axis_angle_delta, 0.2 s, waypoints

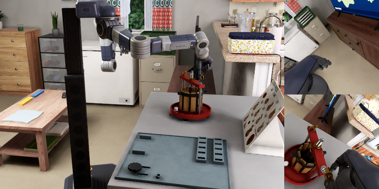R 555 -344 271, 0 1 -100, 56 83 0, 9, tips 15 29 125, 16 61 126, 7 44 66, -10 42 58, -21 40 53. L 238 449 255, 0 -9 -100, -48 -87 8, 96, tips 15 12 123, 21 -106 124, 4 -106 125, -13 -107 122, -28 -104 102. Base. Camera -34 -1899 715, 16 93 -32, 98 -17 -1

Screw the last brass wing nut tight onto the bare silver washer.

right position: 1.3 2.7 -0.5; rotation: 0.00 0.01 1.00 16.1; gripper: 0.0; thumb: 0.1 0.5 -0.2; index: 0.1 -0.6 -0.2; middle: 0.0 0.0 0.0; ring: 0.0 0.0 0.0; little: 0.0 -0.1 0.0
left position: 0.0 0.0 0.0; rotation: 0.95 0.11 0.28 0.4
base: 0.0 0.0 0.0
